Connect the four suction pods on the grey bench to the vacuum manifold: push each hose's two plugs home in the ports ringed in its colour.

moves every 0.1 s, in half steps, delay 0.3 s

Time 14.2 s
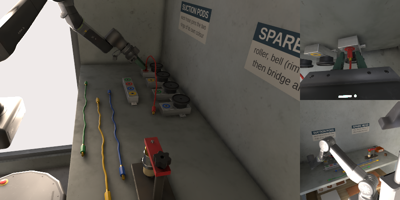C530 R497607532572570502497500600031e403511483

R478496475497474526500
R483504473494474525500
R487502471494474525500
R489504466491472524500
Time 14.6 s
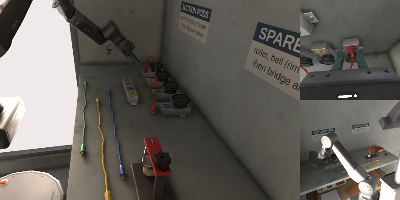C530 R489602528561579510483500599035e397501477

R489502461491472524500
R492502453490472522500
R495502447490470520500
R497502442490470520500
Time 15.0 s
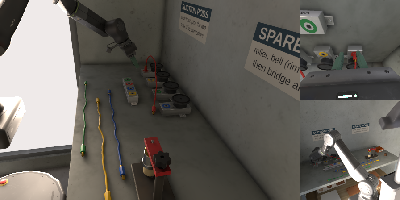C530 R487603522543589516463501593035e398498473

R500500438489470518500
R504500432488470517500
R507500429486470517500
R511500424485470516500
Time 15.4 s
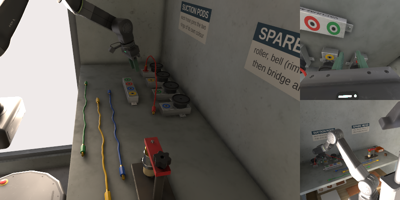C530 R486604511525595517444500583035e402496467

R514500421484470514500
R518500419483470515500
R521500417482472513500
R522502415481472511500
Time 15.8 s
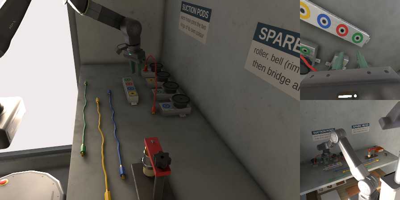C530 R488604495510599511427500568035e407497461

R524500414481470511500
R529500414481470511500
R531502411480472509500
R531502411479472507500
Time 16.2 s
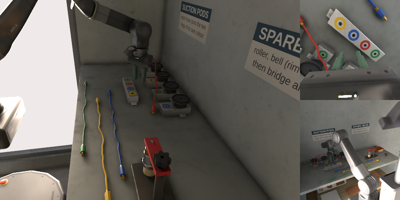C530 R493604477499600499414500550035e414501456

R533500410478472506500
R536500411478472504500
R537500413478472504500
R534500416479472503500
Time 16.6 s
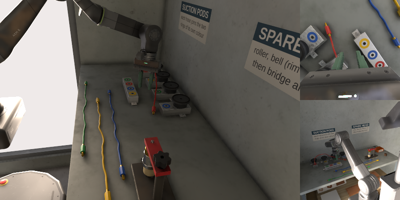C530 R500605459494598483405500530035e421506452

R530500427481476502500
R517498457489486501500
R505498487
hold
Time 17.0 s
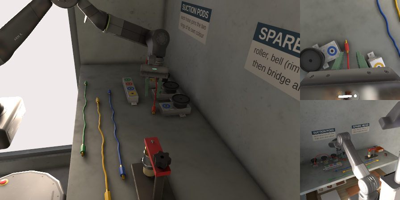C530 R508605440497594467400500510035e427511448

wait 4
R498500501
hold
hold
hold
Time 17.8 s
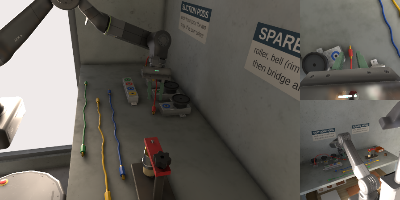C530 R510605437498593464400500506035e428512446

R497528499502500499494
R498556501
R497560499503500501500
R498544501
R497544499
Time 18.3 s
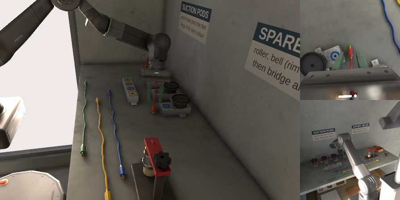C530 R510610437498594465400500506035e429513446

R491544500502500508471
hold
hold
R473538499
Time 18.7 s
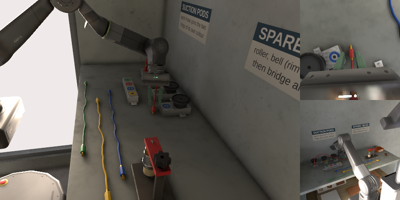C530 R512612437503594465400505506021e430515447

hold
hold
hold
R496518500501500502535
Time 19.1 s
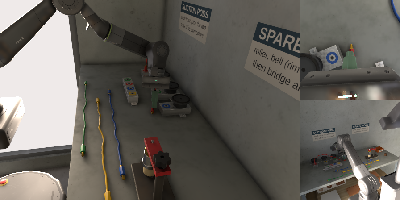C530 R510615437499594465400502506000e431516447

hold
hold
hold
hold
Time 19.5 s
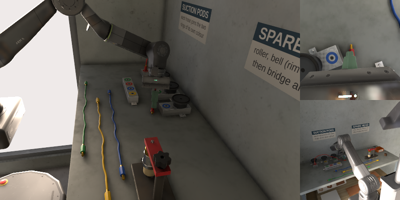C530 R510615437499594465400501506000e431517447

hold
hold
hold
hold
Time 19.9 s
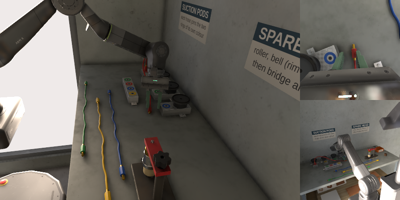C530 R509616437498594465400500506035e431517447

R480498496493498499500
R462480493482494499500
R474448497475492498500
R499430503475494498500
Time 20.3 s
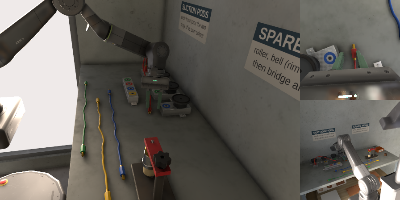C530 R509616437497594465400499506035e431517447

R508452503484496499500
hold
hold
R497498499
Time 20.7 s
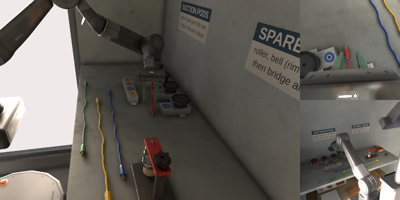C530 R505606437500587450400500501035e426512450

hold
hold
hold
R506506495512500501500
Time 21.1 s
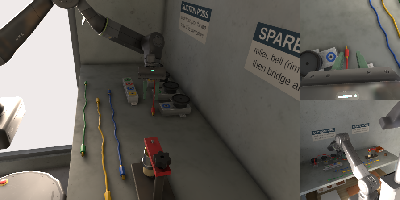C530 R506606437500586449400500501035e426512451

R513516490522500501500
R516534486524500500500
R511546490520500500500
R505548496513500500500
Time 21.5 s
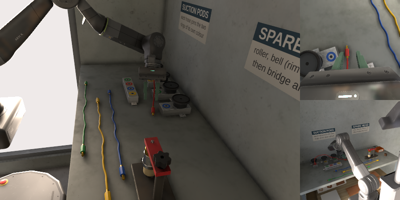C530 R507607436500589454400500501035e426512450

R501538497
R500522500
hold
hold
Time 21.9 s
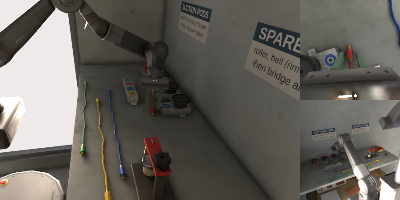C530 R509616435499594466400500501035e430514446

R497498499500500500465
hold
hold
hold
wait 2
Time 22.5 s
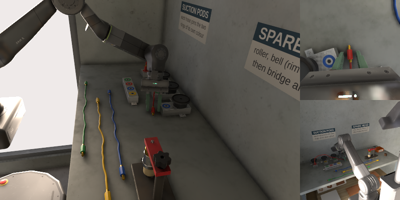C530 R509618435499594466400499501035e431516446

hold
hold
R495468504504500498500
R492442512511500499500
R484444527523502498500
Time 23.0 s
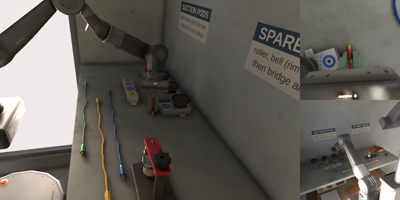C530 R509618435499594466400499501014e431516446

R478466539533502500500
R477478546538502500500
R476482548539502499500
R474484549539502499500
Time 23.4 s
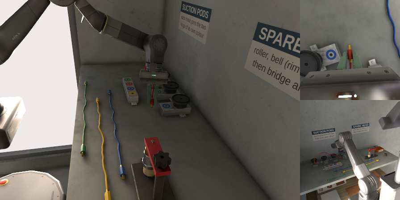C530 R507609439500597477400501502015e426509444

R474484549539502499500
R473484552539500499500
R473484552539500499500
R470486554539500499500
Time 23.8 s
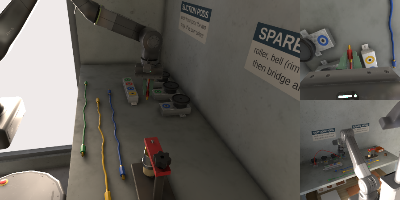C530 R502605450500600505400500503014e421502441

R470486554539500499500
R467488553539500499500
R466490551539500499500
R464492550539500498500
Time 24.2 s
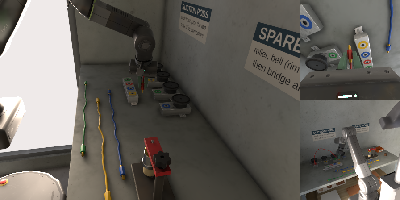C530 R496602461501594534400500503014e417497437

R461494549539500499500
R461494549539498499500
R463494548539498499500
R463496544537498498500
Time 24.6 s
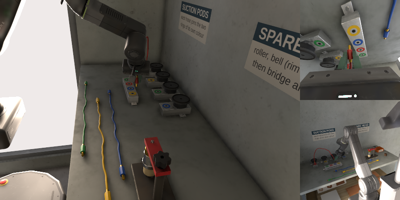C530 R489601472502580559400500503014e415494434

R467496537532500498500
R479498521520500500500
hold
hold
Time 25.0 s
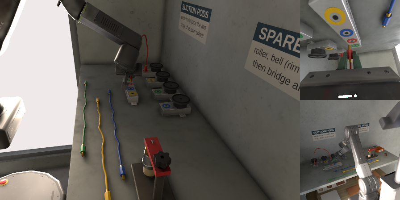C530 R481600482502561579400500503014e416494432

R498498501
hold
hold
R498508501
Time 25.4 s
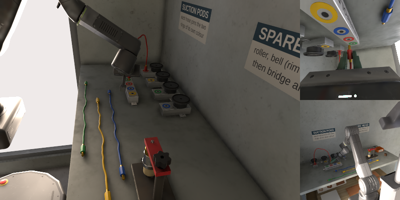C530 R480600484502556583400500503014e417495432

R498518501
R500524500
R499522498
R497522499
